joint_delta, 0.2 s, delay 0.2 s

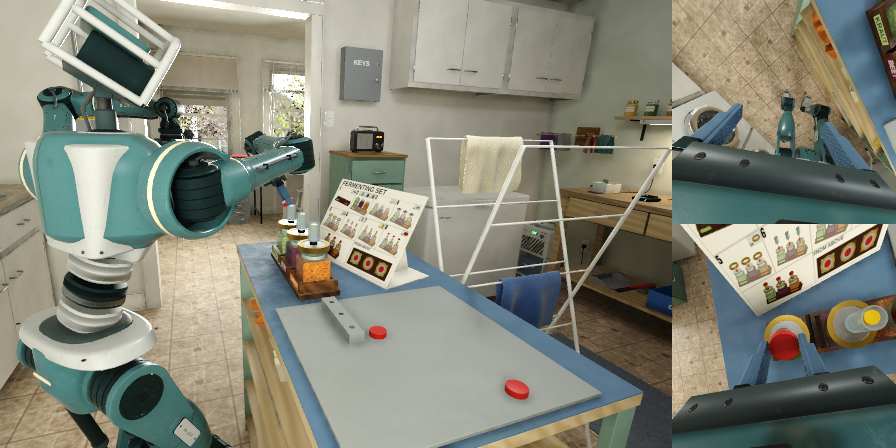R joints 100 4 -94 67 -107 97 -79, 585 -36 218, 36 -30 -88, -64 -77 0, 39. L joints 143 53 -121 120 -57 88 -122, 352 221 288, 0 0 -100, 0 -100 0, 110. Torso joints 425. Base. Camera -436 -784 469, 85 46 -25, 49 -87 3

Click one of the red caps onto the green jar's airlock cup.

R489507525449537492447461 B500500500
